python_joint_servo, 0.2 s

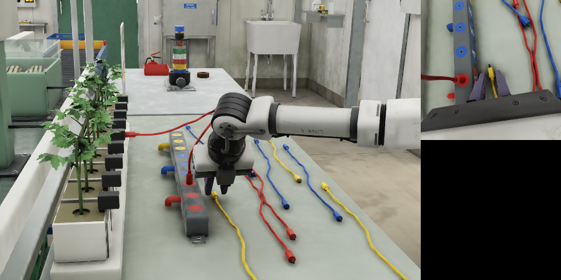R joints -45 81 92 85 68 71 65, 791 -109 31, -10 -56 -82, -99 17 0, 22. Torso joints 672. Base. Camera 1168 811 432, -35 -89 -29, -93 36 2
arm.servo_j([-0.779, 1.412, 1.600, 1.483, 1.178, 1.239, 1.137])
arm.gripper.move(0.022)
torso.move(0.672)
base.move(0.000, 0.000, 0.000)

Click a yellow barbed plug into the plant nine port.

arm.servo_j([-0.769, 1.398, 1.613, 1.484, 1.193, 1.214, 1.123])
